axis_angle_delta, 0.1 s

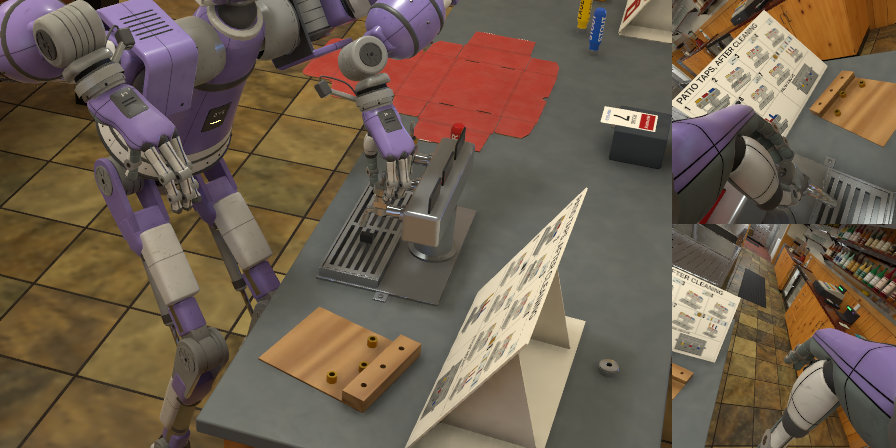R 522 -452 424, 12 7 -99, 98 12 12, 96, tips 15 -12 123, 21 106 124, 4 106 125, -13 107 122. L 444 51 181, -1 -1 -100, -99 15 0, 33, tips 15 -23 125, 24 -71 125, 7 -71 125, -10 -41 66. Base. Camera 1568 -1140 1212, -60 57 -56, 67 74 4

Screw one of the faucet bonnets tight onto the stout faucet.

right position: 0.0 0.0 0.0
left position: 0.0 0.1 0.0; rotation: 0.00 0.00 1.00 30.0; gripper: 3.2; thumb: 0.0 -0.1 0.0; middle: 0.0 0.0 0.0; ring: 0.0 0.0 0.0
base: 0.0 0.0 0.0
